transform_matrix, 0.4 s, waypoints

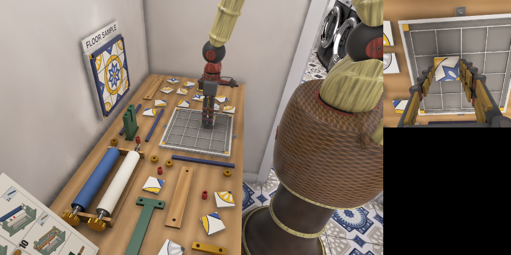R 483 -15 64, -1 -1 -100, -15 99 -1, 54. Base. Camera 283 794 646, 25 -75 -62, -94 -34 3
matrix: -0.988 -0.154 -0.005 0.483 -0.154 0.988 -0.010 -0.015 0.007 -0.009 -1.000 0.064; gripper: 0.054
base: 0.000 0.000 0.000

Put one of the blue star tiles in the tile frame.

matrix: -0.985 -0.171 -0.007 0.484 -0.171 0.985 0.001 -0.008 0.006 0.002 -1.000 0.057; gripper: 0.045
